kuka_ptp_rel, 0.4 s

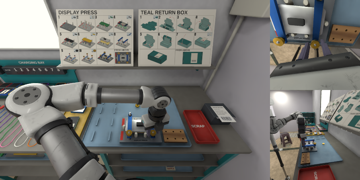R joints -56 108 84 138 73 80 -100, 543 -87 81, 0 0 -100, 30 -95 0, 38. Torso joints 639. Base. Head 0 38. Camera 257 0 563, 79 0 -62, 0 -100 0

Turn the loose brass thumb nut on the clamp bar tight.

PTP_REL {A1 0.11, A2 2.08, A3 0.77, A4 -0.06, A5 -0.88, A6 -1.78, A7 -47.68}
